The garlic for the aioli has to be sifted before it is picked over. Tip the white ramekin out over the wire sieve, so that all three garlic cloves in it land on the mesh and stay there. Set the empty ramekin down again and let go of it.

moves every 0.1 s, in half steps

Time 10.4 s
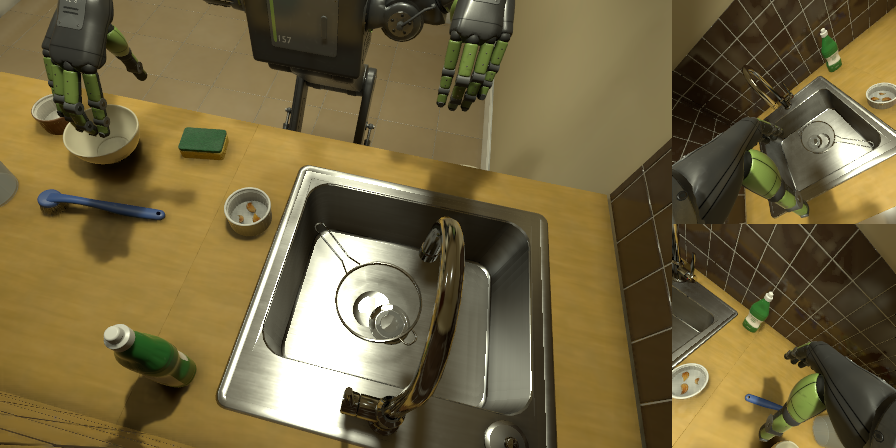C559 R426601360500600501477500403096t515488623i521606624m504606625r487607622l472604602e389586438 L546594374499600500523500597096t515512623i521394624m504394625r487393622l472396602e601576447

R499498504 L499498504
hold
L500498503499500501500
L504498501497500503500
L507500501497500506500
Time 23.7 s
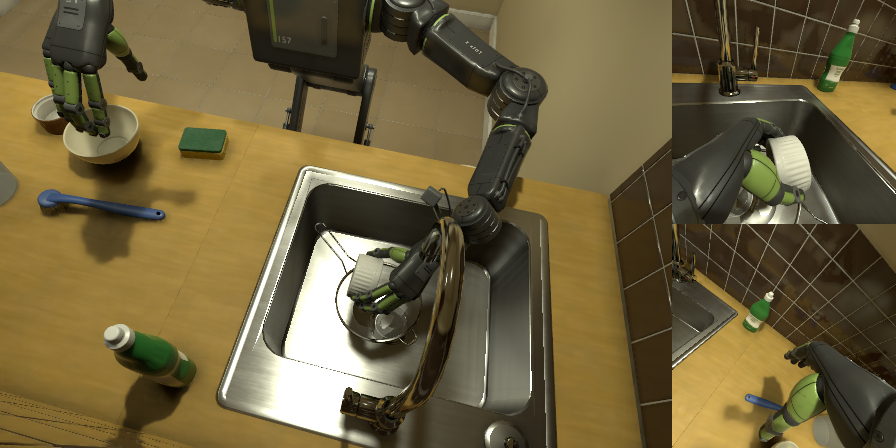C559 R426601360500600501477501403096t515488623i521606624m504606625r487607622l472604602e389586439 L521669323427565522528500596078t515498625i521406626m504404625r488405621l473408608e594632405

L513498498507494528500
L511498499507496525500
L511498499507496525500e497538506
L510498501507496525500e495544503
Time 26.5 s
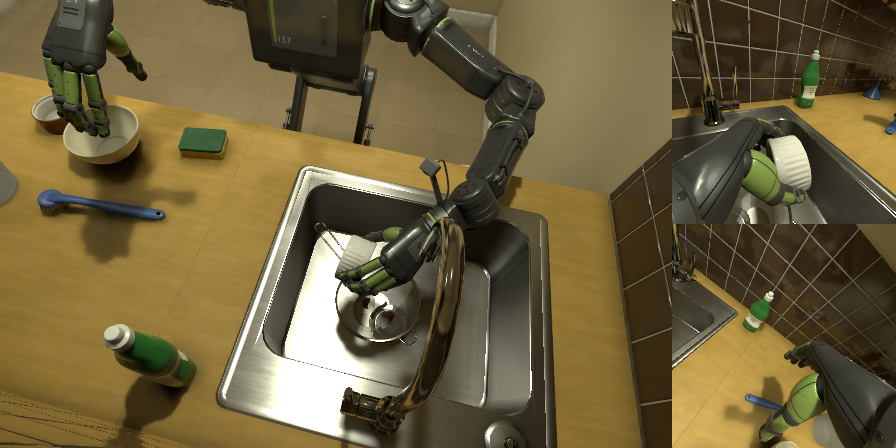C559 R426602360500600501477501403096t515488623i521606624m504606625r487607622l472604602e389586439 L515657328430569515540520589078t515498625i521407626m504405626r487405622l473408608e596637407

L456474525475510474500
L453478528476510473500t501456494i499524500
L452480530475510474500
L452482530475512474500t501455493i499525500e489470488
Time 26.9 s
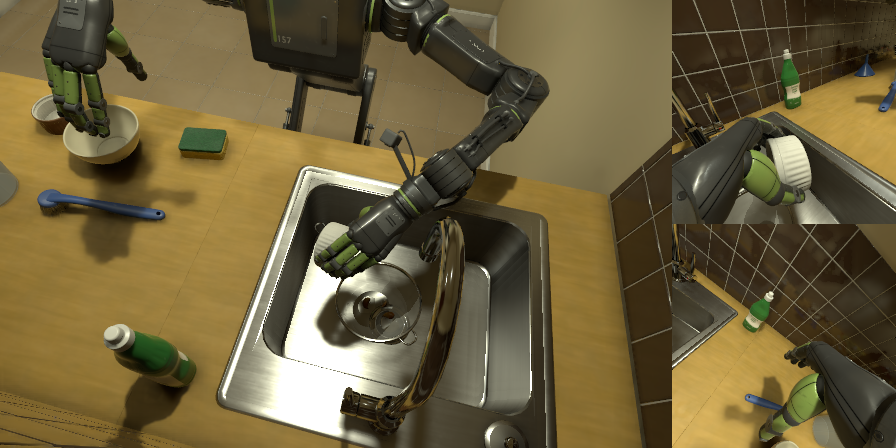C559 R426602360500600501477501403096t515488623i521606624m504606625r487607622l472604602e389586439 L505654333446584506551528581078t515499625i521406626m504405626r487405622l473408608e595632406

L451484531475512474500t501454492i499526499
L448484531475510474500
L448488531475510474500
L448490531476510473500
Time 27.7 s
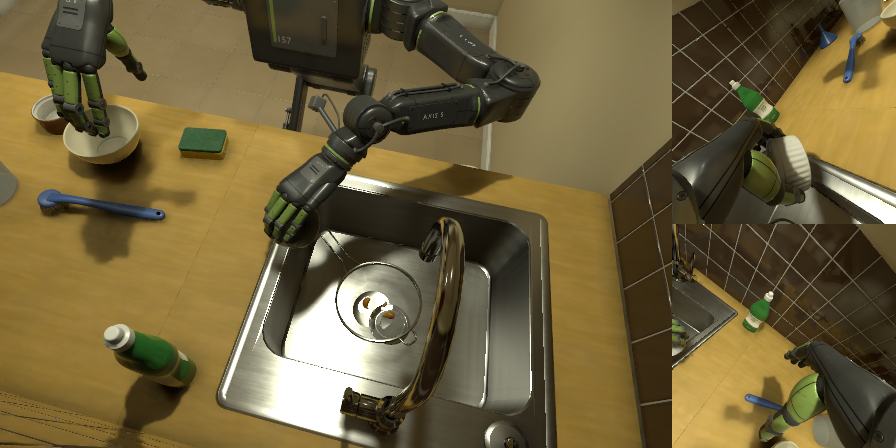C559 R426602360500600501477501403096t515488623i521606624m504606625r487607622l472604602e389586439 L484652344482595477575529560078t515499625i521407626m504405626r487405622l473408608e584622397

L452498530475510474500
L455500529475510474500t501456494i498524500
L458502529476510473500
L459502528476512473500
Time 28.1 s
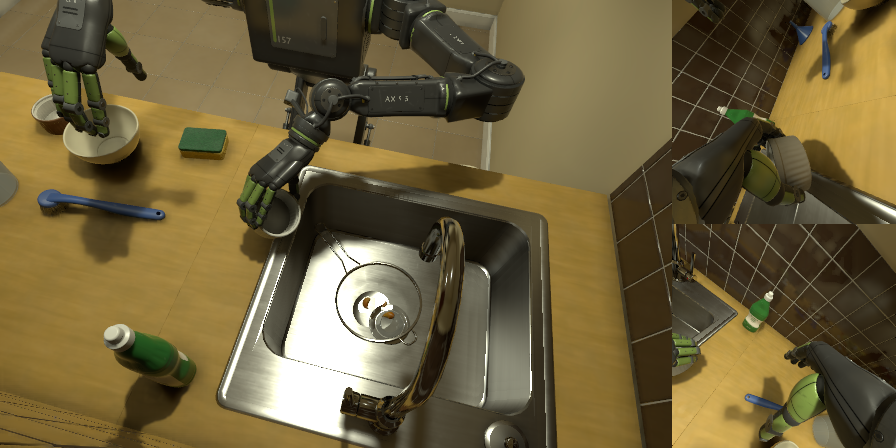C559 R426601360500600501477501403096t515488623i521606624m504606625r487607622l472604602e389586439 L475653350498591460584523549078t515499625i521406626m504405626r487405622l473408608e574617392

L462504525475512474500
L466506523475510474500t501454492i499526499
L469506523475510474500
L470508521475510474500
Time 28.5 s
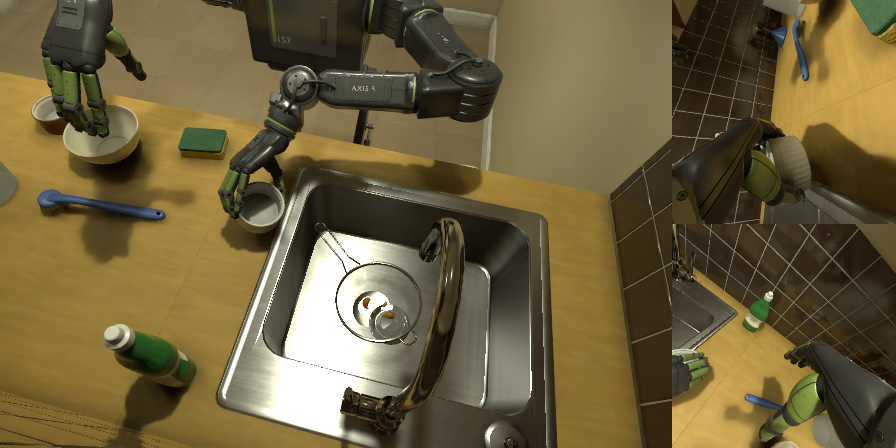C559 R426602360500600501477501403096t515488623i521606624m504606625r487607622l472604602e389586439 L469654353510583445591515539078t515499625i521407626m504405626r487405622l473408608e563614389

L474512520475510474500e451482491
L476516518476510476500
L477520517479510476500t501455493i498525499
L481532515483508483500
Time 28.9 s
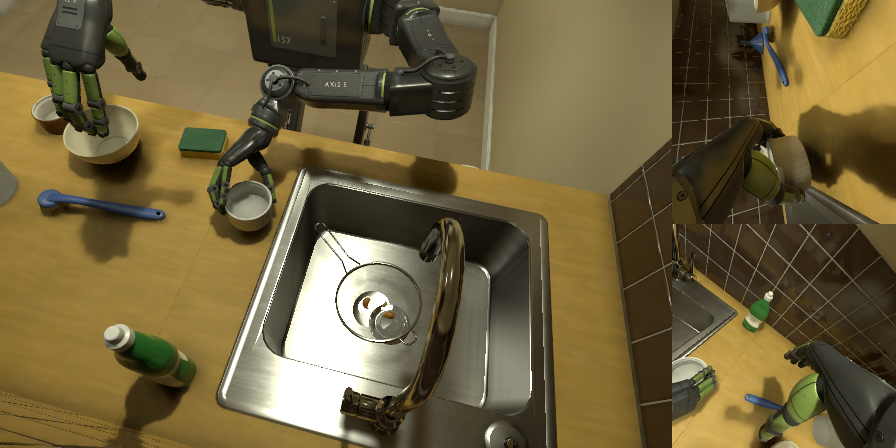C559 R425602360500600501477501403096t515488623i521606624m504606625r487607622l472604602e389586439 L463659356521567428596502530078t515499625i521407626m504405626r487405622l473408608e552612387

L488538511490504491500t501457494i499524500
L496534507496502496500
L500520503
L503510503
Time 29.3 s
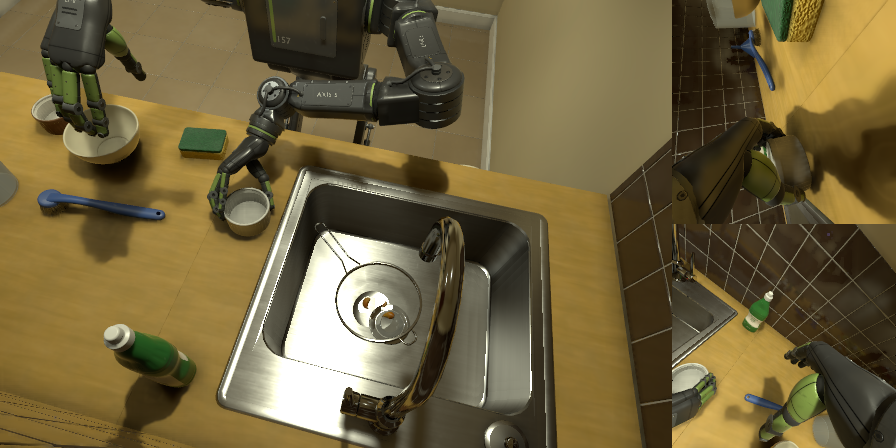C559 R426602360500600501477501403096t515488623i521606624m504606625r487607622l472604602e389586439 L462665357521564426596500528078t515499625i521406626m504405626r487405622l473408608e548616386

hold
hold
L501500501
L501498501
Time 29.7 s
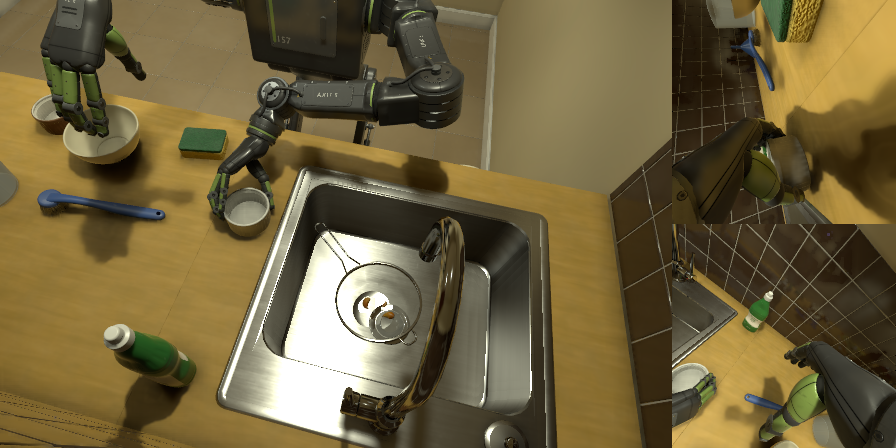C559 R425602360500600501477501403096t515488623i521606624m504606625r487607622l472604602e389586439 L462665357522564426596500528078t514498625i521406626m504405626r487405622l473408608e548616386

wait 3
Lt502462496i498521500m501511500r501507500
Lt500484500i499509501m500505500r500503500
Lt500501500i500499500m500499500r500499500l500499500
Lt500503500i500497500m500497500r500497500l500497499
Lt500504500i500495500m500495500r500496500l500496498
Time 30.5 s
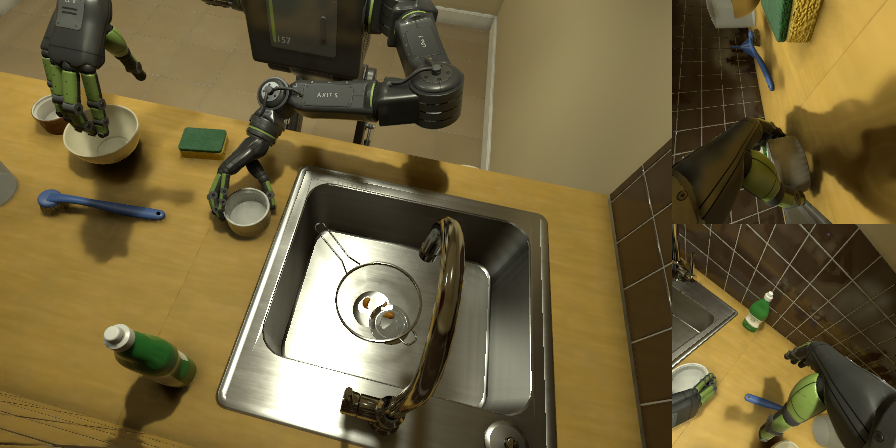C559 R425602360500600501477501403096t515488623i521606624m504606625r487607622l472604602e389586439 L462666357521564426596500528084t514502625i521404626m504402626r487402622l473406608e548616386

Lt501508499i500494500m500492500r500492500l499490495
Lt501508499i500494499m500495499r500494500l500493496
hold
Lt500502500l499495497
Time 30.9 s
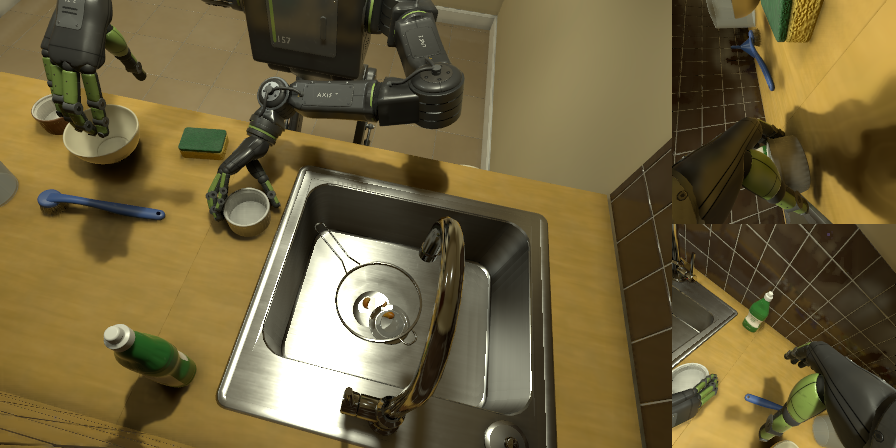C559 R426602360500600501477501403096t515488623i521606624m504606625r487607622l472604602e389586439 L462665357521564426596500528096t515510624i521399626m504396625r487396622l473402606e548616386

hold
Li500496499
L499492510i500495498
L496486523i500496499
L491474535
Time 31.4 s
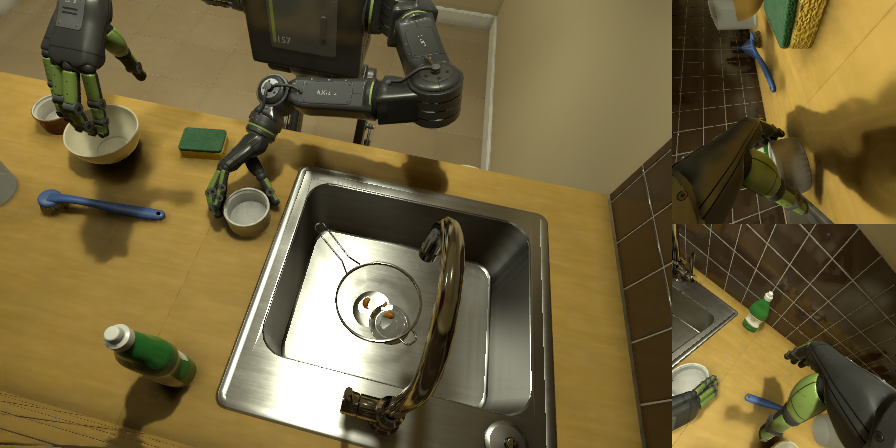C559 R426602360500600501477501403096t515488623i521606624m504606625r487607622l472604602e389586439 L461664359521564426596501528096t515510624i521398626m504396625r487396622l473401605e547616386

L488462540
L488450546i500499500
L489438549
L488436543e474454511
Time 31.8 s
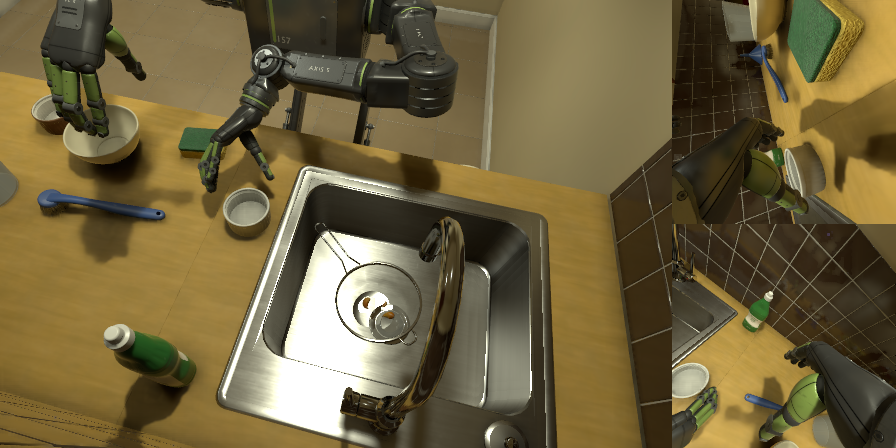C559 R425602360500600501477501403096t515488623i521606624m504606625r487607622l472604602e389586439 L458654369521564426596501528096t515510624i521397625m504396625r487396622l473401605e543610387

L489440536
L492452527
L497466519
L500480508
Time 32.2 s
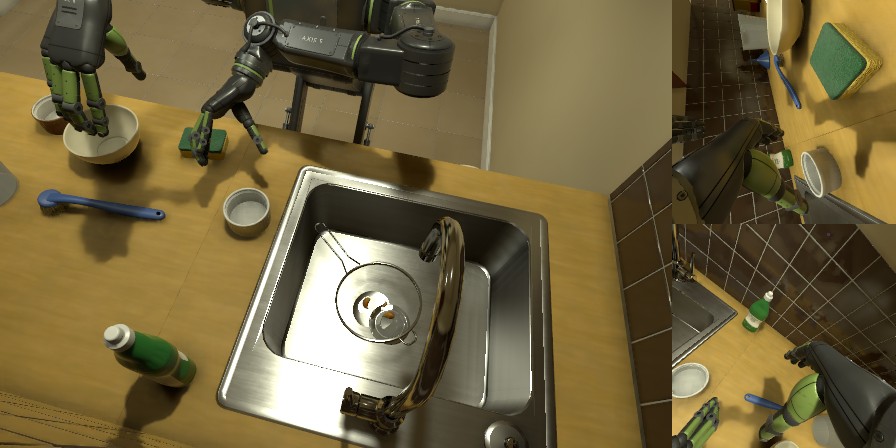C559 R425602360500600501477501403096t515488623i521606624m504606625r487607622l472604602e389586439 L456644375521564426596500528096t515510624i521396625m504396625r487396622l473401605e539602389

L502492504
hold
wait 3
L504500501
L506500500
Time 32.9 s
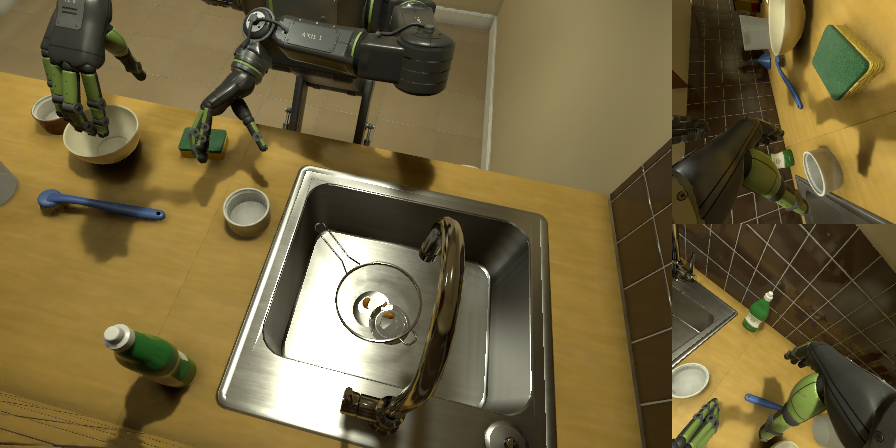C559 R425602360500600501477501403096t515488623i521606624m504606625r487607622l472604602e389586439 L456643375521564426596500528096t515510624i521396625m504396625r487396622l473401605e539602389

hold
hold
hold
hold
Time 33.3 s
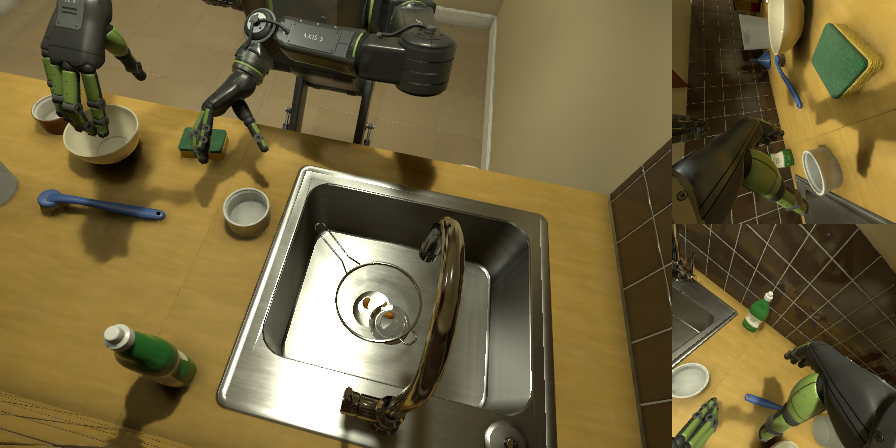C559 R425602360500600501477501403096t515488623i521606624m504606625r487607622l472604602e389586439 L457643375521564426596500528096t515510624i521396625m504396625r487396622l473401605e540602389

hold
hold
hold
hold
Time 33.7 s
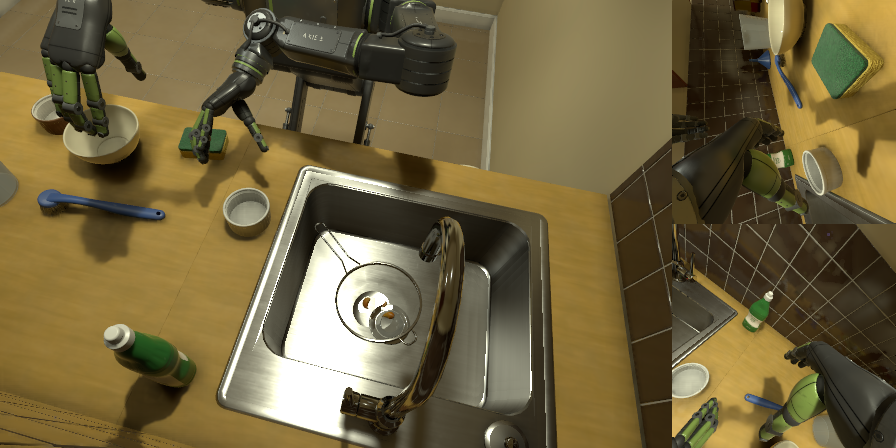C559 R425602360500600501477501403096t515488623i521606624m504606625r487607622l472604602e389586439 L457643375521564426596500528096t515510624i521396625m504396625r487396622l473401605e540602389

done
